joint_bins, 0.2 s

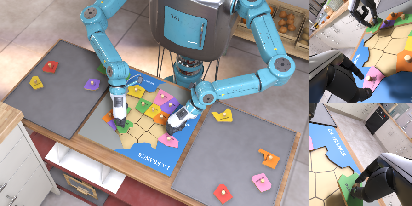R joints 81 20 -82 76 51 -56 38, 630 -44 84, 1 1 -100, 91 42 2, 1, tips 15 35 125, 16 58 126, 7 44 63. L joints 82 46 -88 99 59 -48 28, 565 160 77, 2 0 -100, -83 56 -1, 14, tips 15 -27 124, 15 -68 126, 6 -43 74. Torso joints 264. Base. Camera 1258 395 1281, -52 -25 -81, -45 90 1

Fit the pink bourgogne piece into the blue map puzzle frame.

127 101 127 90 121 135 132 0 128 128 128 128 128 128 128 128 128 127 151 129 132 128 132 133 37 128 128 128 128 128 128 128 128 128 127 128 128 128
